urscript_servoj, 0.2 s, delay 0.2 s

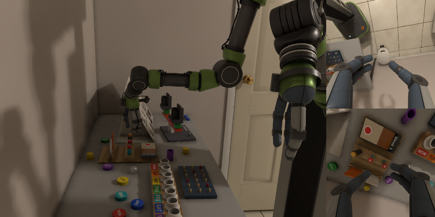R joints 22 6 86 -35 -72 -117, 487 -447 148, 0 0 -100, -17 99 0, 43, tips 0 -31 145, 12 30 147, -12 30 147. L joints 7 0 132 -29 -101 -145, 439 318 366, 0 0 -100, 57 82 0, 36, tips 0 27 146, 12 -26 147, -12 -26 147. Torso joints 803. Base. Camera 862 673 578, -41 -87 -28, -91 42 2
servoj([0.3765, 0.1128, 1.4974, -0.6158, -1.2616, -2.0334]) # right
rq_move(167) # right
set_thumb([0.000, -0.031, 0.145]) # right
set_index([0.012, 0.030, 0.147]) # right
set_middle([-0.012, 0.030, 0.147]) # right
servoj([0.1239, 0.0013, 2.2996, -0.5081, -1.7656, -2.5386]) # left
rq_move(182) # left
set_thumb([0.000, 0.027, 0.146]) # left
set_index([0.012, -0.026, 0.147]) # left
set_middle([-0.012, -0.026, 0.147]) # left
set_torso([0.803])
set_base([0.000, 0.000, 0.0000])

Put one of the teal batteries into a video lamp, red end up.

servoj([0.3449, 0.1266, 1.3947, -0.6125, -1.1481, -2.0276]) # right
set_middle([-0.012, 0.029, 0.147]) # right
servoj([0.1246, 0.0008, 2.3004, -0.5070, -1.7657, -2.5387]) # left
set_thumb([0.000, 0.027, 0.145]) # left
set_base([0.000, 0.000, 0.0002])
